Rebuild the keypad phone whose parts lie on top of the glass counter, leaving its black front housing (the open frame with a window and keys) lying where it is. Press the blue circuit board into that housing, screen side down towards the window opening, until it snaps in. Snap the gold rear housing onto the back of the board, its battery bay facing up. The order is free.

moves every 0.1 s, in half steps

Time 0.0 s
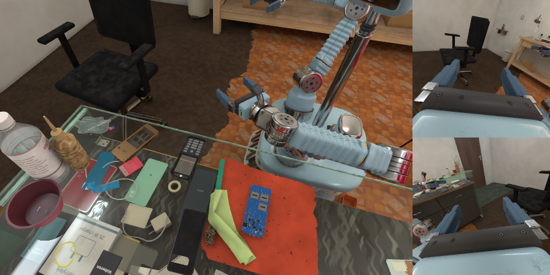C552 R555628541423507437437501578094e661629527 L516631404448507585585496552094e622646339

R500498500 L500498500
R500492500 L500494500
R500482500e500484500 L500482500e500484500
R500466500e500468500 L500466500e500468500
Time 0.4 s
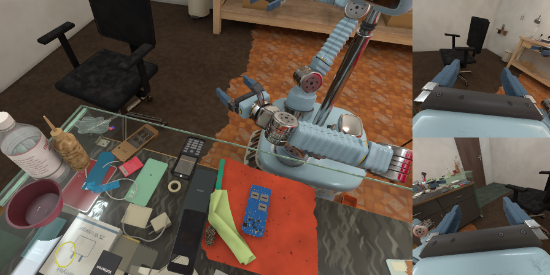C552 R555625541423507437437501578094e661628527 L516628404448507585585496552094e622645339

R500452500e500456500 L500452500e500456500
R502444500e500456500 L502444500e500452504
R502446498e500456500 L502446500e500454502
R500450500e500456500 L500450500e500454502
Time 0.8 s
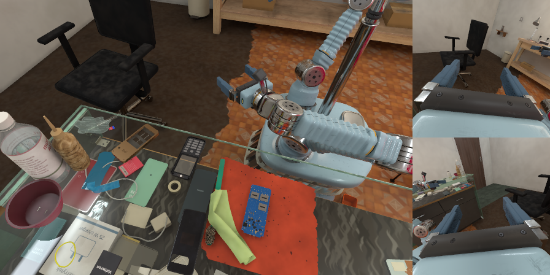C552 R555615541423507437437501578094e661619527 L516618404448507585585496552094e622635340

R500456500e500456500 L500456498e500456500
R500454500e500456500 L500454500e500456500
R502456500e500456500 L500454500e500458498
R500456500e500456500 L500454500e500456498
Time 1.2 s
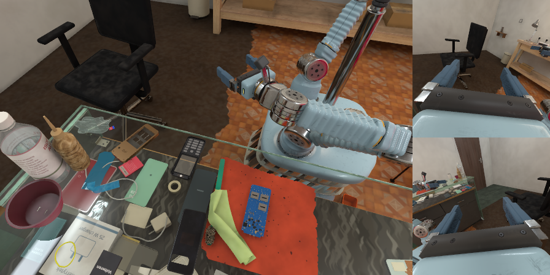C552 R555606541423507437437501578094e661610527 L516609404448507585585496552094e622626340

R500456500e500456500 L500458498e500456498
R500462500e502456500 L500464500e502460498
R500476500e502468500 L500478500e500472496
hold
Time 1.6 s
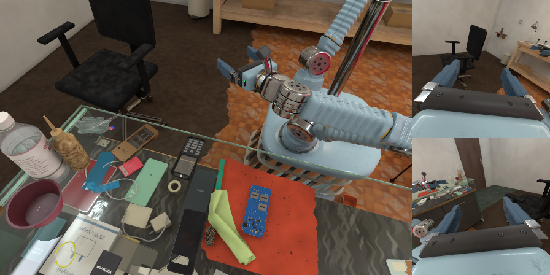C552 R555600541423507437437501578094e661601527 L516603404448507585585496552094e622618339

R500498498
hold
hold
hold
L478500505504494496500
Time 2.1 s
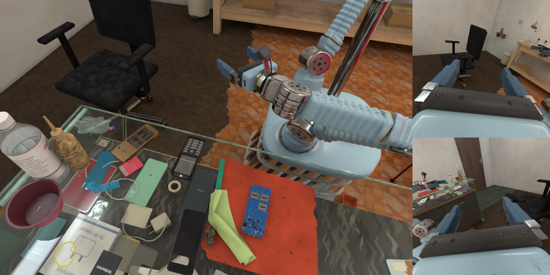C552 R555600541423507437437501578094e661601527 L516603404448507585585496552094e622618339

L451504507508486495500
L429512509511476491500
L419516507513470491497
L418520503511468489500
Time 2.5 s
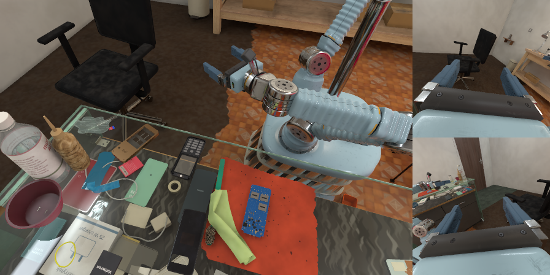C552 R555600541423507437437501578094e661601527 L503606406437505578577487563092e617614340

L418522497509464489500
L424522493505462490500
L429522487503462490500
L435516482501462492500
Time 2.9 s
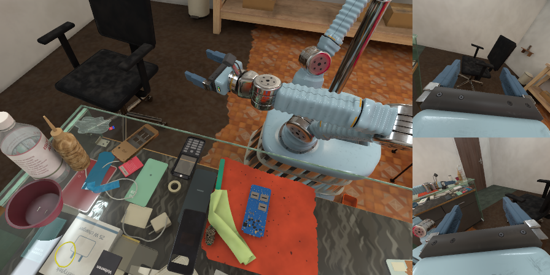C552 R555600541423507437437501578094e661601527 L488610405420507560558479579091e609609342

L439512478501460492500
L446506474498460494500
L450500469496460496497
L454490465496462496500
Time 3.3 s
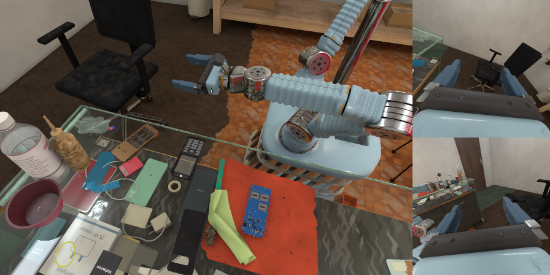C552 R555600541422507437437501578094e661601527 L476612400408511537534478591090e603603346

L456484463496460496497e484456557
L458480463498460496500e482458561
L462476461498462496500e478464555
L467474458496462494500e477470549
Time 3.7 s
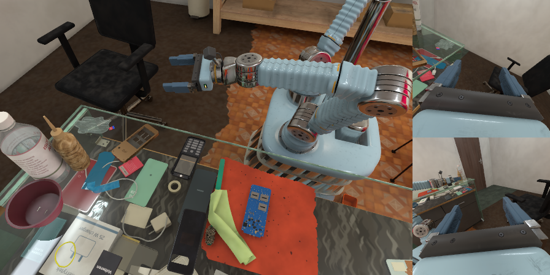C552 R555600541422507437437501578094e661601527 L467609392402515511508479597087e599595358

L471474456497462492500
L473476456499464490497
L475476456501466486500
L479480455501466482500
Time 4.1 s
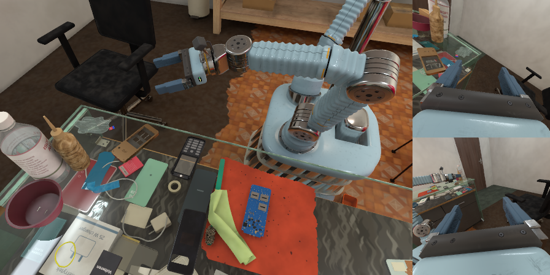C552 R555600541422507437437501578094e661601527 L461605383404523486481481596084e593591364

L483486455503468480500
L485492455505470478500
L485496453506472476500
L485502451506472474500
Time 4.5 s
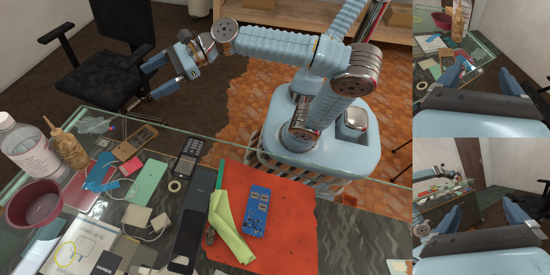C552 R555600541423507437437501578094e661601527 L457603374414538467458483589084e584590368

L487506449508474472497
L487512449510474473500
L489516447510476473500
L492522445510476473500
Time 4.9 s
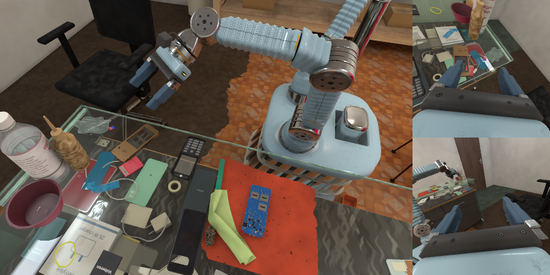C552 R555600541422507437437501578094e661601527 L454606364430556456440488579081e572590373

L494526443510478473500
L494528441510478473500
L494530441510480475497
L495528450507482478500
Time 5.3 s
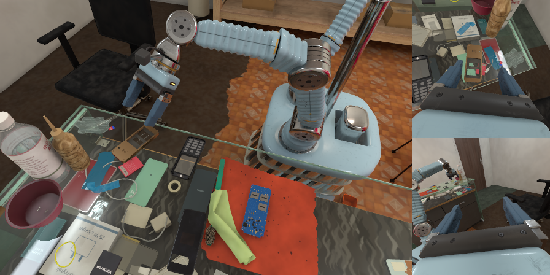C552 R554600541423507437437501578094e661601527 L453612352450572452427495568080e559592377

L499522458505486482500
L502510476503492490500
hold
hold
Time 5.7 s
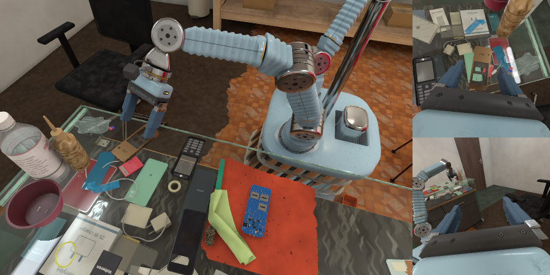C552 R555600541423507437437501578094e661601527 L453616347459577450423500563078e553595378

hold
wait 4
L502494498
hold
hold
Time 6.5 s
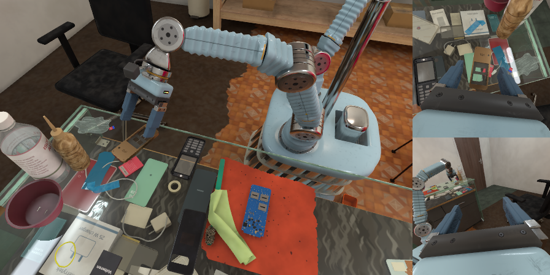C552 R555600541423507437437501578094e661601527 L453615347459576450423500563078e553595378

hold
L493516491500498500494
L485532483500498500491
L485538483
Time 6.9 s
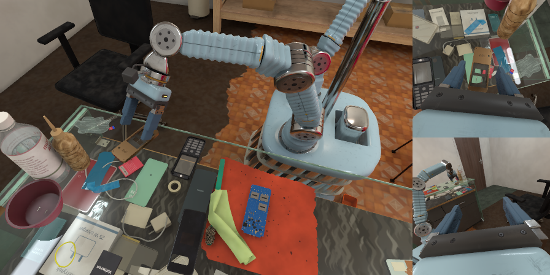C552 R555600541423507437437501578094e661601527 L451619345460577450422500563069e552595378

L489532487
L496528494
L498522496
L502510500500500500500
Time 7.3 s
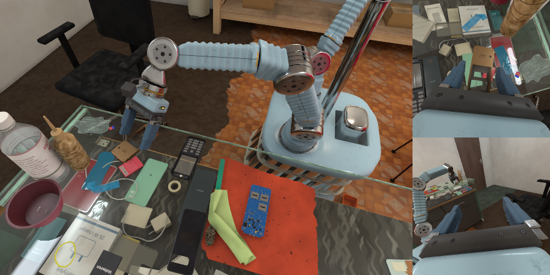C552 R555600541423507437437501578094e661601527 L449625343460576450422500563069e551596377

hold
hold
L502498500500500500473
hold
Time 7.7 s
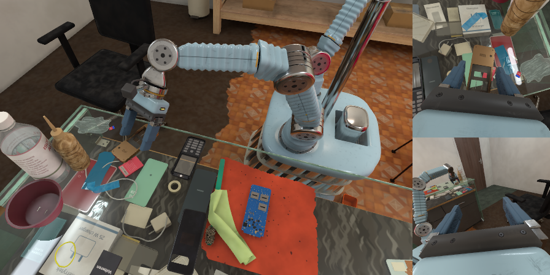C552 R555600541423507437437501578094e661601527 L449626343460577450422500563067e551596377

hold
hold
hold
hold
L508474495500498500500
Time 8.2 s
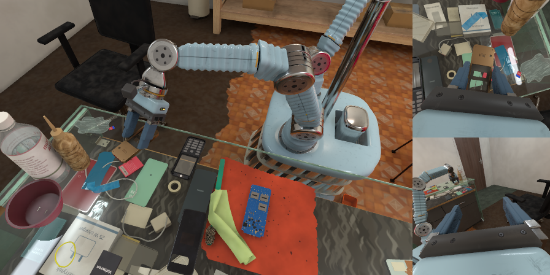C552 R555600541423507437437501578094e661601527 L449626343460577450422500563051e551595377

L521452489500496500500
L548442475500492500500
L575448461500486500500
L598466448500482500500
